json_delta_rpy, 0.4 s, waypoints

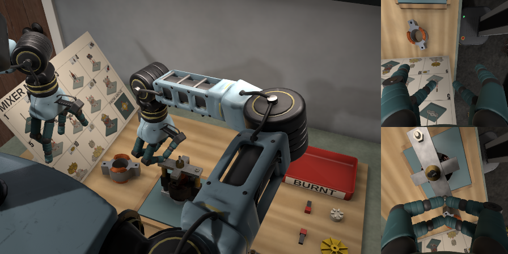R 466 -21 144, 0 0 -100, -92 40 0, 0, tips 18 -8 109, 19 9 109, -19 6 108, -19 -6 108. L 392 195 211, 0 -1 -100, -100 6 0, 112, tips 19 64 132, 19 -71 129, -19 -24 131, -19 24 131. Base. Camera -116 -324 780, 72 27 -64, 34 -94 -1

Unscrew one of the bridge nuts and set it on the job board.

{"right": {"position": {"x": -19.9, "y": -2.4, "z": -0.2}, "rotation": {"roll": -0.1, "pitch": 0.0, "yaw": 63.8}, "thumb": {"thumb_x": 0.0, "thumb_y": 5.0, "thumb_z": -3.3}, "index": {"index_x": 0.0, "index_y": -8.0, "index_z": -4.8}, "middle": {"middle_x": 0.0, "middle_y": -6.1, "middle_z": -4.0}, "ring": {"ring_x": 0.0, "ring_y": 5.2, "ring_z": -4.1}}, "left": {"position": {"x": -0.2, "y": -0.1, "z": 0.1}, "rotation": {"roll": 0.1, "pitch": 0.0, "yaw": 0.0}, "thumb": {"thumb_x": 0.2, "thumb_y": -0.1, "thumb_z": -0.4}, "index": {"index_x": 0.0, "index_y": -0.2, "index_z": -0.1}, "middle": {"middle_x": 0.0, "middle_y": 0.0, "middle_z": 0.7}, "ring": {"ring_x": 0.0, "ring_y": -0.1, "ring_z": 0.1}}, "base": {"forward": -0.2, "left": -0.2, "turn_left": 0.0}}
